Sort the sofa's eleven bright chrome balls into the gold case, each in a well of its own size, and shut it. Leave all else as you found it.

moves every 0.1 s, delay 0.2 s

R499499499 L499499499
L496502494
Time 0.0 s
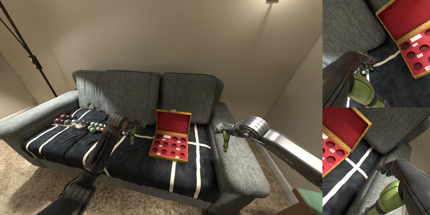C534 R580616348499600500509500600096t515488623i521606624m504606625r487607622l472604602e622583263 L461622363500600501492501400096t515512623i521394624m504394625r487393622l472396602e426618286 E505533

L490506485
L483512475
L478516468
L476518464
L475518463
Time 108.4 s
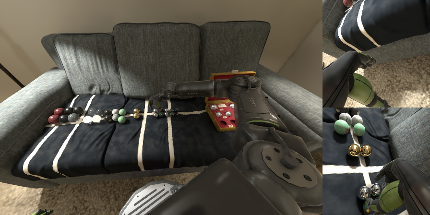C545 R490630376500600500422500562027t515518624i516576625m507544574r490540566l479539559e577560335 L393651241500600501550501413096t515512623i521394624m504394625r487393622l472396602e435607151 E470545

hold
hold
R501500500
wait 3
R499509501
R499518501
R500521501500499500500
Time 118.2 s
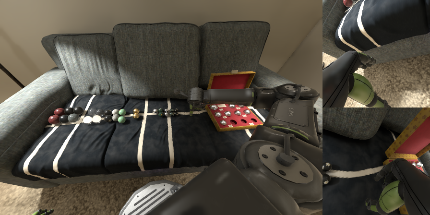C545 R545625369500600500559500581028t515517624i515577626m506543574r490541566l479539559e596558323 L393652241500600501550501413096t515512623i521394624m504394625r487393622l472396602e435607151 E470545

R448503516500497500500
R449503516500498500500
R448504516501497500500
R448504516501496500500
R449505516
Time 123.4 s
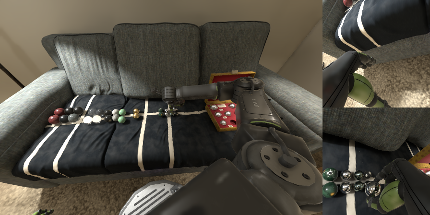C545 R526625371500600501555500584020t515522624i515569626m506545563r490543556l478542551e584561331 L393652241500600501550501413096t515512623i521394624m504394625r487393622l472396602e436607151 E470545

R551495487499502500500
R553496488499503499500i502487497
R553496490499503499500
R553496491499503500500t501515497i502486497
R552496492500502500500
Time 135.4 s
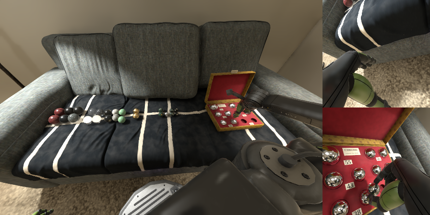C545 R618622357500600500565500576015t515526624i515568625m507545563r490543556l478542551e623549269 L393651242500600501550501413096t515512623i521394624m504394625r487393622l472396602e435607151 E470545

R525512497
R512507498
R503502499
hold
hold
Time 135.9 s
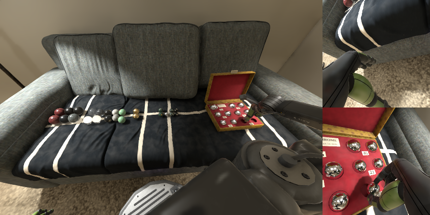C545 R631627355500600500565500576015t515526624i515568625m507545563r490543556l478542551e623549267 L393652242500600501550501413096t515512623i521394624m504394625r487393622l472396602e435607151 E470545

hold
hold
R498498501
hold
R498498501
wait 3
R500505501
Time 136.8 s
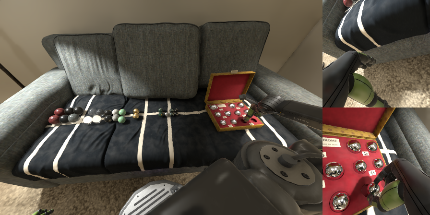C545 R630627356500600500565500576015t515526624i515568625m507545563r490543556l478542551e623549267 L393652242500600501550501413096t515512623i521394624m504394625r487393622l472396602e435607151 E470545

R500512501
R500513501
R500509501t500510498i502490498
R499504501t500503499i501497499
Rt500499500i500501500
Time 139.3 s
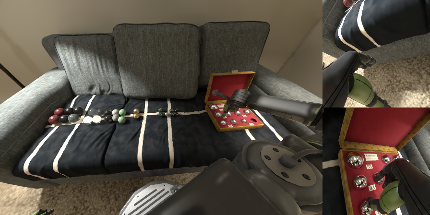C545 R592624363500600500559500581024t515520624i515574626m507543574r490541564l479539559e621552285 L393652242500600501550501413096t515512623i521394624m504394625r487393622l472396602e435607151 E470545

R446503510
R446503510500497500500
R447503510500497500500
R447502510500497500500
R447503510
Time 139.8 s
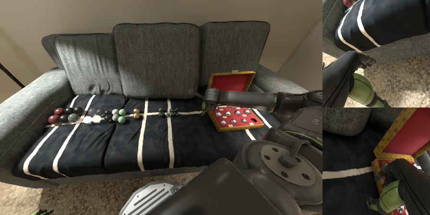C545 R563625369500600500555500583024t515520624i515574626m507543574r490541566l478539559e610556308 L393652242500600501550501413096t515512623i521394624m504394625r487393622l472396602e435607151 E470545

R448503509499498500500
R447503510500497500500e462505535
R447503510500496500500e460503532
R447503510500496501500
R449505509
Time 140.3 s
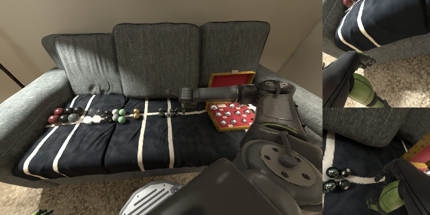C545 R534628374500600500551500586024t515520624i515574626m507543574r490541566l478539559e590559328 L393652241500600501550501413096t515512623i521394624m504394625r487393622l472396602e435607151 E470545

R451507509500498500500
R459507508
R471505506500499500500
R485502503
hold
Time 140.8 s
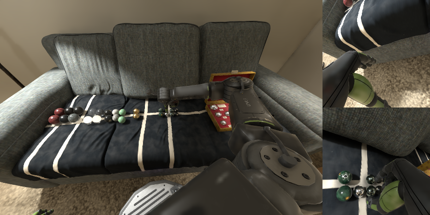C545 R511631379500600499548501588024t515520624i515574626m507543574r490541566l478539559e570563338 L393652241500600501550501413096t515512623i521394624m504394625r487393622l472396602e436607151 E470545

R500500500
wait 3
R501500501
hold
R501500500
hold
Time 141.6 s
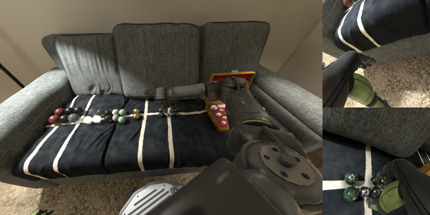C545 R510631379500600500548500588024t515520624i515574626m507543574r490541566l478539559e569563338 L393652241500600501550501413096t515512623i521394624m504394625r487393622l472396602e436607151 E470545

hold
R500500501
R500505501
R499513501501500500500
R498518501
R499519500
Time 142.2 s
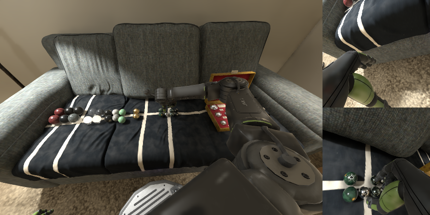C545 R510633379500600500548500588024t515520624i515574626m507543574r490541566l478539559e569564338 L393652241500600501550501413096t515512623i521394624m504394625r487393622l472396602e436607151 E470545

R500518500
R500516500
R500511500
hold
hold
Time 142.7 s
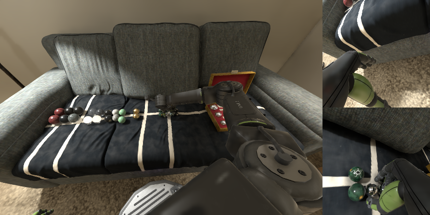C545 R510642379500600500548500588024t515520624i515574626m507543574r490541566l478539559e567568338 L393652241500600501550501413096t515512623i521394624m504394625r487393622l472396602e436607151 E470545

Rt500504500i500494499
hold
Rt500504500i500495500
Rt500504500i500496500
Rt500501500i500499500
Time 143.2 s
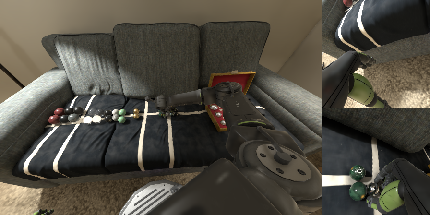C545 R510643379500600500548500588018t515523624i515569625m507543574r490541566l478539559e567568338 L393652241500600501550501413096t515512623i521394624m504394625r487393622l472396602e436607151 E470545

Rt501513497i502487497m500500499r500500499l501500499
Rt503526492i504475491m500500497r500500497l501500497
Rt504531489i505470488
Rt503527490i504473489m500500497r500500497
Rt503527491i505474491m500500497r500500497l500500498
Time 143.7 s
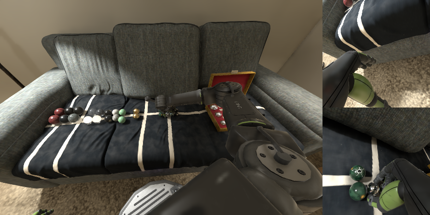C545 R510643379500600500548500588014t515526624i515567625m507543572r490541564l479539558e567568338 L393652241500600501550501413096t515512623i521394624m504394625r487393622l472396602e436607151 E470545

Rt502524492i504477492m500500497l501500498
Rt502521494i503479493m500500497r500500497l501501498
Rt502519495i501481494m500500497l500501498
R499498501t502516496i502484496m500500497r500501497l500500498
R499490501t502514496i502486496m500500497l500500498
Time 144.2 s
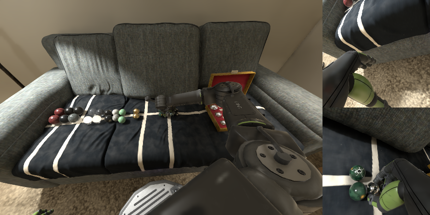C545 R510643379500600500548500588014t515526624i515567625m507543568r490541560l479540554e567568338 L393652241500600501550501413096t515512623i521394624m504394625r487393622l472396602e436607151 E470545

R501480500t501513497i501487497r500501498l500501498
R508476496t501512497i501488497m500501498
R517477493500501500500r499501499
R529480488t501512497m500501499l500501499
R538482484500502500500t501511497i502489497m500501499r500501499
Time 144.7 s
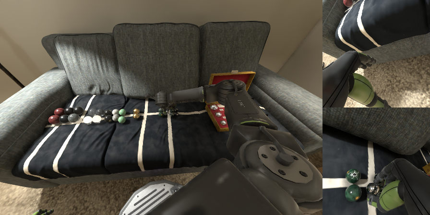C545 R512635378500600501548500588015t515526624i515567625m507544564r490542557l478541552e572564337 L393652241500600501550501413096t515512623i521394624m504394625r487393622l472396602e436607151 E470545

R544485483
R546488484499502500500
R548492487t502514496i502486496
R550495491499501499500t502517496i502484496
R551496494500503499500t502518495i502483495
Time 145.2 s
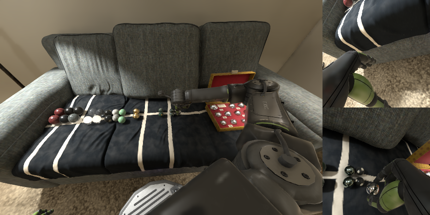C545 R534627369499600501551500586016t515525624i515567625m507545562r490543556l478542551e595559324 L393652241500600501550501413096t515512623i521394624m504394625r487393622l472396602e436607151 E470545

R550497495500504500500
R549497495499503500500t501517496
R550497495499503500500t501516496i502484495
R549497496500503500500t501515497i502485496
R550497496500502499500t501514496i502486496e521495461
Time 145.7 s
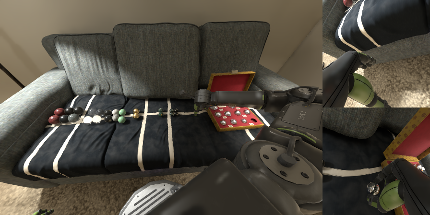C545 R562625366500600500555500584015t515526624i515567625m507545562r490543556l478542551e612555304 L393652241500600501550501413096t515512623i521394624m504394625r487393622l472396602e435607151 E470545

R550497496500502499500t501514497e519496460
R550497495500503500500t501513497i502488497e515496461
R549496495t501512497e511495464
R550497496500502500500i502489497e509495466
R550496496500503500500e506495471
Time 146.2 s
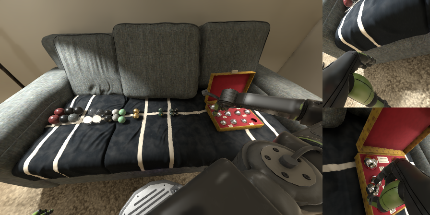C545 R590623363500600500559500581016t515526624i515567625m507545562r490543556l478542551e621552283 L393652242500600501550501413096t515512623i521394624m504394625r487393622l472396602e435607151 E470545

R550496495500503499500e504495475
R549497495500502499500e503496477
R550497496500502500500t501513497i502487497e502497481
R549496496500503500500e501496485
R550497496500503500500e501498487
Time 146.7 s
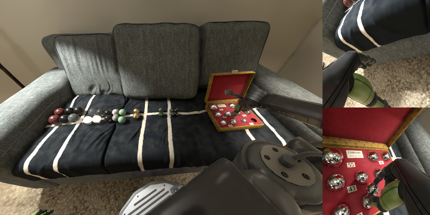C545 R618622360500600500562500579016t515526624i515567625m507545562r490543556l478542551e623550270 L393652242500600501550501413096t515512623i521394624m504394625r487393622l472396602e435607151 E470545

R547503495500502499500
R544509496
R532512497t500512497i501488497
R522511498t500511497i501489497
R511507499
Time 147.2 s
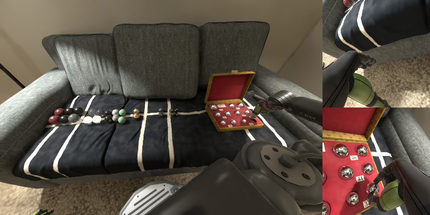C545 R644625358500600500565500576016t515526624i515567625m507545562r490543556l478542551e623549268 L393652242500600501550501413096t515512623i521394624m504394625r487393622l472396602e435607151 E470545

hold
hold
Rt501512497i502488497
Rt501513497
hold
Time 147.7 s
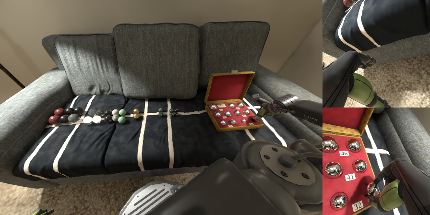C545 R648627357500600500565500576016t515525624i515567625m507545562r490543556l478542551e623550269 L393652242500600501550501413096t515512623i521394624m504394625r487393622l472396602e435607151 E470545

hold
R498498500
hold
hold
hold
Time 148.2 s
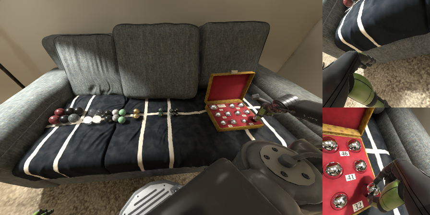C545 R647627357501600500565500576016t515525624i515567625m507545562r490543556l478542551e623550269 L393652242500600501550501413096t515512623i521394624m504394625r487393622l472396602e435607151 E470545

R500505501
R500510502
R500511502e500507503
R499509501t501510498i501491498e500506501
Rt500503499i500497499
Rt500499500i500501500
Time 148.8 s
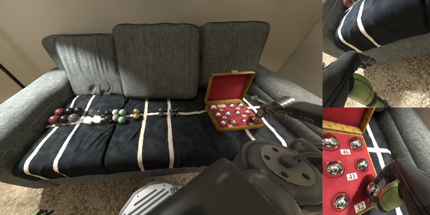C545 R648631357500600500565500576016t515525624i515567625m507545562r490543556l478542551e623551270 L393652242500600501550501413096t515512623i521394624m504394625r487393622l472396602e435607151 E470545

Rt500497500i500503500
Rt500497500i500503500
hold
Rt500499500i500502500m500499502r500499502l500499501
hold
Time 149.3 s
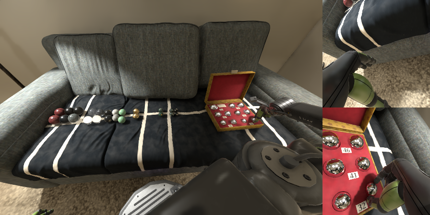C545 R648632358501600500565500576021t514522624i515570625m507545562r490543556l478542551e623551271 L393652242500600501550501413096t515512623i521394624m504394625r487393622l472396602e435607151 E470545

hold
hold
R499491501
R498482502500500501500t500494500i500506500m500500502r500500501l501500501
R497479503501502501500t500491500i500509500m500499505r500500502l500500503
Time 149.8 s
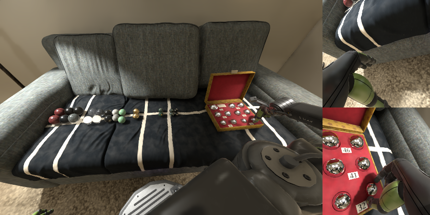C545 R648632358501600500565500576021t514522624i515572625m507544564r490542558l478541552e623551270 L393652242500600501550501413096t515512623i521394624m504394625r487393622l472396602e435607151 E470545

R496480505502505501500i500508500m500500506r500497504l500499503
R494473509503507501500t501495500m500500506r500499506l501497504
R492463512504509501500m499500505l501498503e500498497
R490455514504510502500r500501503l501499503e500500499
R489452515505511503500r500500502e500500503
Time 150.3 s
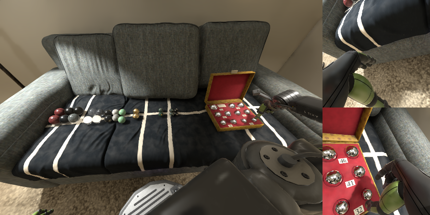C545 R646619361499600504571498571034t515513624i515581625m507544571r490540563l479539556e623549269 L393652242500600501550501413096t515512623i521394624m504394625r487393622l472396602e435607151 E470545

R489452515505511502500m500500501e499497508
R489452516505511502500l500500501e499498510
R488452516505512502500e498500515
R489453516505512502500l500501501e497497519
R488459515505513503500e496500522
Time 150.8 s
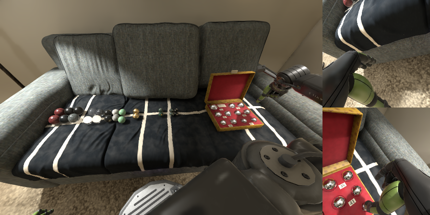C545 R640593369496599514584496554035t515512624i515581625m506543574r490540566l479538558e623549274 L393652242500600501550501413096t515512623i521394624m504394625r487393622l472396602e435607151 E470545

R488462517507515503500e495501525
R484467522506514503500
R481470528505512502500
R477478534505511502500
R473484539505510502500
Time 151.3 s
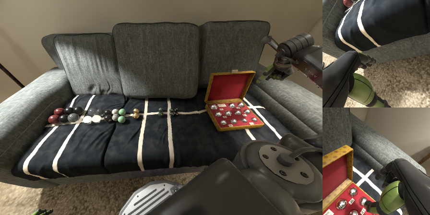C545 R633571380495596526595496531035t515512624i515581625m506543574r490540566l479539559e619548290 L393651242500600501550501413096t515512623i521394624m504394625r487393622l472396602e435607151 E470545

R472493541504509501500
R473499540504509501500e472507543
R478502533504508501500e475504532
R483502523503506501500e481502522
R491501512502503500500e489502511
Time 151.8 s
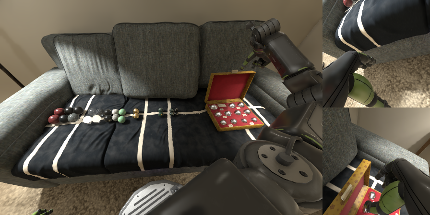C545 R620567401497594534599498512035t515512624i515581625m506543574r490540566l479539559e606553313 L393652241500600501550501413096t515512623i521394624m504394625r487393622l472396602e435607151 E470545

Re497501503
R499499500
hold
R499501501t500502500i500499500
R498507505t500501500
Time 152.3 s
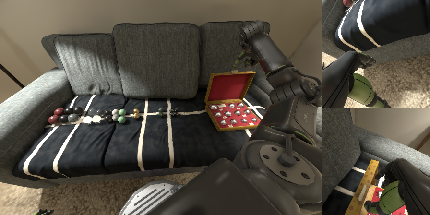C545 R617568405498593537600498508035t515512624i515581625m506543574r490540566l479539559e603554316 L393652241500600501550501413096t515512623i521394624m504394625r487393622l472396602e435607151 E470545

R498514508
R498518509499500500500
R498518509
R498516508
R498513506
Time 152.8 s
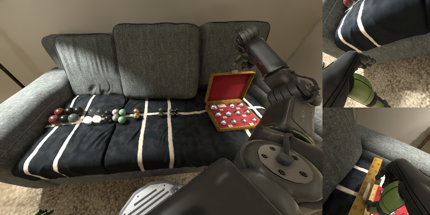C545 R617574409498593536600499508034t515513624i515580625m506543574r490540566l479539559e602555318 L393652241500600501550501413096t515512623i521394624m504394625r487393622l472396602e435607151 E470545

R499507503
hold
R499499500
Rt500506500i500494500
Rt500504500i500496500
Rt501516498i502484498m500500498r500500498l500500499
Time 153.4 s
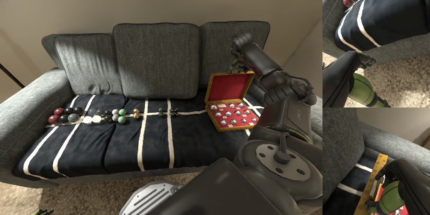C545 R617579411498593536600499508034t515513624i515580625m506543574r490540566l479539559e601556318 L393652241500600501550501413096t515512623i521394624m504394625r487393622l472396602e435607151 E470545

Rt502530493i504471492m500500497r500500497l500500497
Rt503538487i505464486m500500497l501500497
Rm500500497r500500497
Rt503537487i504465486m500500497r500500497l501501498
Rt503534488i504467487m500500497l500500498
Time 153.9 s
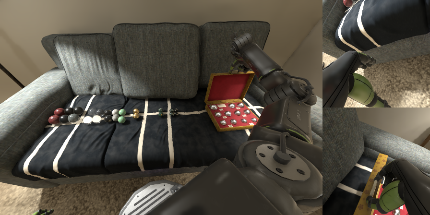C545 R617579411498593536600499508020t516522624i516571625m506543571r491540563l479539557e601556318 L393652241500600501550501413096t515512623i521394624m504394625r487393622l472396602e435607151 E470545

Rt502530490i503471490m500500497r500500497l500500498
Rt501526492i499475492m500500497l500500498
Rt500524493i498478493m500500497r499501497l500501498
R499499501500500499500t502521495i502480495m500500497l500501498
R499500500t503517496i503484496
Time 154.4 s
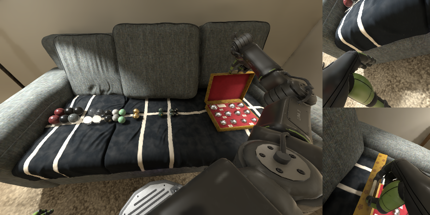C545 R617579411498593536600499508020t515522624i514571625m506543566r491540559l479540553e601556318 L393652241500600501550501413096t515512623i521394624m504394625r487393622l472396602e435607151 E470545

R500499496t502513497i502487497m500501498r500501499l500501499
R500498490499500500500t502511498i502489498l500501499
R501497482t501513497i501487497m500501499r500501499
R502497475499500500500t501518496i502482496r500501499
R502498469498500500500t501521495i502480494r500502499
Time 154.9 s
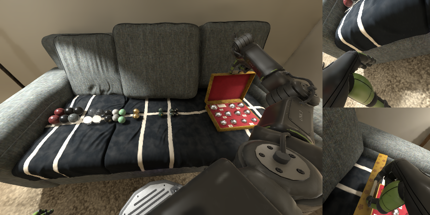C545 R617579408499594535600498508021t516522624i516572625m506544563r490541557l478542551e605555315 L393652241500600501550501413096t515512623i521394624m504394625r487393622l472396602e435607151 E470545

R502500464497500500500i502479494
R503503462497500500500
R503506461497500500500t502521495e520490464
R502510461497500500500i503480495
R502512462497500500500
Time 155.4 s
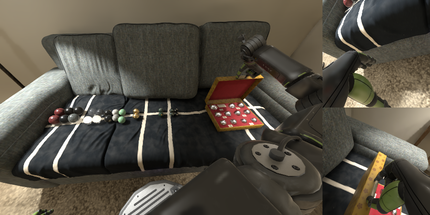C545 R619579389499594533600498508021t515522624i515571625m506545563r490543556l478542551e616549298 L393652242500600501550501413096t515512623i521394624m504394625r487393622l472396602e435607151 E470545

R502515464497500500500
R502518466497500500500t502519496i502481495
R502520467t502518496
R502523468497500500500i502481495e505495472
R502525470t502517496i503482495e503497476
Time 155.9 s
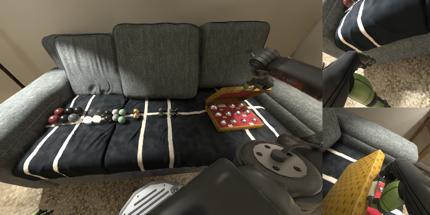C545 R620587368499596529600498508021t515523624i515572625m506545563r490543556l478542551e621543279 L393652242500600501550501413096t515512623i521394624m504394625r487393622l472396602e435607151 E470545

R502527473498500500500t502516496e502496478
R502529475497500499500i502483496e501496483
R502531477497500499500t502517496i502481495e501498485
R501533480497500500500t502520495i502479494
R501534482
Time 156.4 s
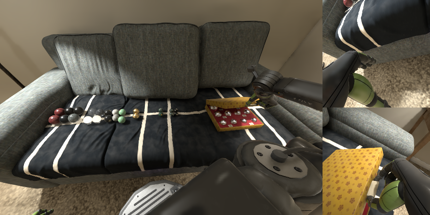C545 R622602353500597525600498509021t516522624i516572625m506545563r490543556l478542551e623542268 L393652242500600501550501413096t515512623i521394624m504394625r487393622l472396602e435607151 E470545

R501535485498500500500
R501535488497500499500
R500533492e500504510
R500528494498501500500e500507510
R500522497498501500500e500506509
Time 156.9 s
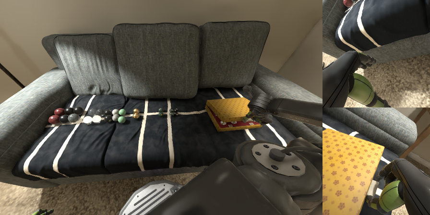C545 R623622344500598521600498509021t516523624i515572625m506545563r490543556l478542551e622542269 L393652242500600501550501413096t515512623i521394624m504394625r487393622l472396602e435607151 E470545

R500515498
R500508498
R500502499
hold
hold
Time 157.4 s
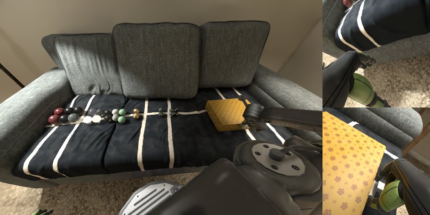C545 R623631342500598520600498508021t516523624i516572625m506545563r490543556l478542551e622543272 L393651242500600501550501413096t515512623i521394624m504394625r487393622l472396602e435607151 E470545

Rt500510498i501489498
Rt499500500i500499500
Rt500498500i500502500
R499500500t500496500i500504500
Rt500494500i500505500m500499503r500499502l500499501
Rt499495500i500505500m500500506r500496503l500499503
Ri500502500m500500506r500499505l500499503
Rm500500506r500499503l501498506
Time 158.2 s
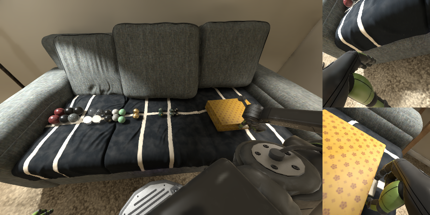C545 R623632342500598519600498508030t516516624i516578625m506544566r490542558l478541552e622544273 L393651242500600501550501413096t515512623i521394624m504394625r487393622l472396602e435607151 E470545

R500494499t499489500i499510500m500499505r500501505l500500503
R499487495t499484500i499516500m500499504l500500503
R496478490m500500503r500501503l500500502
R491470487r500500502
R485465486e499491477
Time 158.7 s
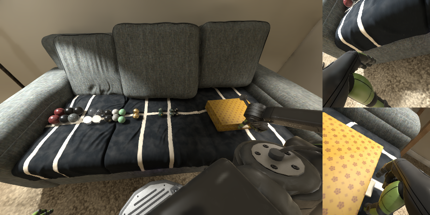C545 R623626340500598520600498508051t515502624i515593626m506543573r490541564l478540558e622541268 L393651242500600501550501413096t515512623i521394624m504394625r487393622l472396602e435607151 E470545

R481463486l501500501e499493477
R479463486r500499501e498493479
R479464486e497493483
R482468488e497494486
R485474491e498497489
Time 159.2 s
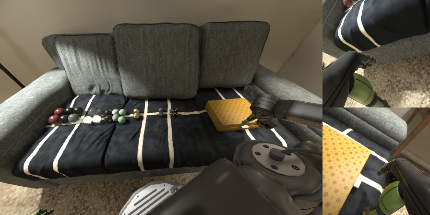C545 R613607332500598520600498508055t515499624i515594625m506544574r490540566l479539559e622537258 L393652242500600501550501413096t515512623i521394624m504394625r487393622l472396602e435607151 E470545

R490483494
hold
hold
R499500501
hold
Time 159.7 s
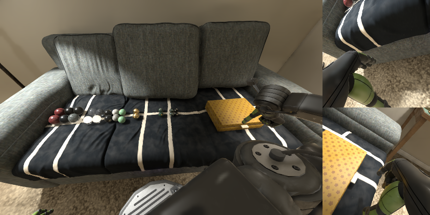C545 R609600329500598520600498508055t515499624i515594625m506544574r490540566l479539559e621536255 L393652242500600501550501413096t515512623i521394624m504394625r487393622l472396602e435607151 E470545

hold
hold
hold
hold
hold
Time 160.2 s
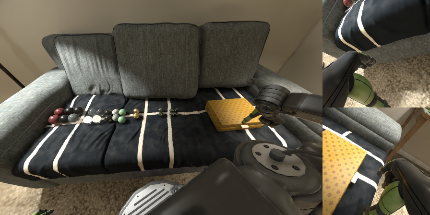C545 R609600329500598520600498508055t515499624i515594625m506544574r490540566l479539559e621536255 L393652242500600501550501413096t515512623i521394624m504394625r487393622l472396602e435607151 E470545

hold
hold
hold
hold
hold
